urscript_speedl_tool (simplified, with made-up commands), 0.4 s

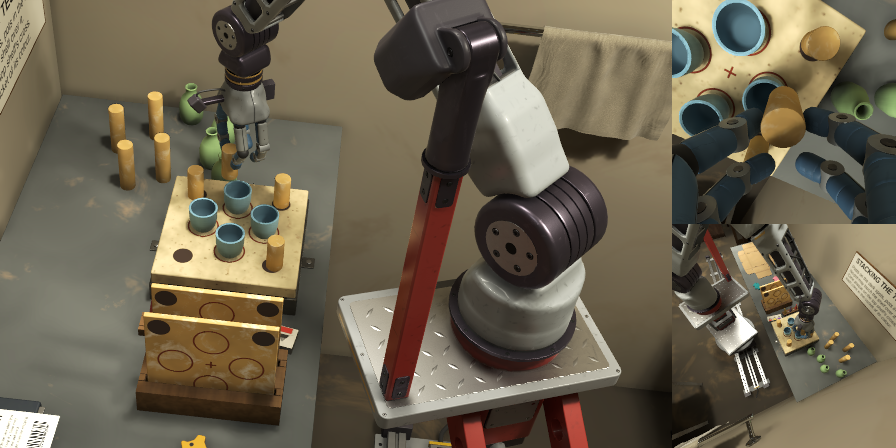R -55 1116 1276, 0 100 1, -45 -1 90, 24, tips 19 -20 147, 18 20 147, -18 16 146, -18 -15 146. Base. Camera 2054, 7 70 71, 100 -9 0

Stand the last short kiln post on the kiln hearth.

speedl(in_tool([0.178, -0.154, -0.028, -0.01, 0.00, 0.64]), a=5)
rq_move(236)
set_thumb([0.000, 0.006, -0.003])
set_index([0.000, -0.009, -0.003])
set_middle([0.000, -0.011, -0.004])
set_ring([0.000, 0.010, -0.004])
set_base([0.000, 0.000, 0.000])
